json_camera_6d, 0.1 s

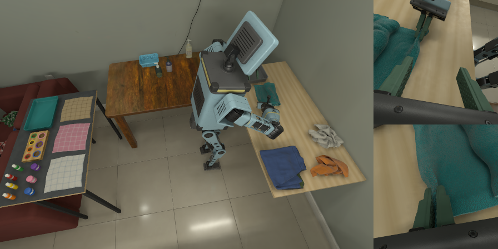R 665 -194 1755, 9 -34 94, 100 4 -8, 5. L 589 -409 1732, 12 99 5, -99 12 -4, 65. Base. Camera 2207, -4 -55 -83
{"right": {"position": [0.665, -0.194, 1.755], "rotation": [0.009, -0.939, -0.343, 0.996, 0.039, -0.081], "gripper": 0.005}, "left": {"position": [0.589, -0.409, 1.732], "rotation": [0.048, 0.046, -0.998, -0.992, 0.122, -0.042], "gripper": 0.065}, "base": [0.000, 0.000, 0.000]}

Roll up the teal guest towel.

{"right": {"position": [0.664, -0.183, 1.747], "rotation": [-0.002, -0.940, -0.343, 0.997, 0.024, -0.071], "gripper": 0.000}, "left": {"position": [0.592, -0.402, 1.731], "rotation": [0.047, 0.047, -0.998, -0.992, 0.123, -0.041], "gripper": 0.065}, "base": [0.000, 0.000, 0.000]}
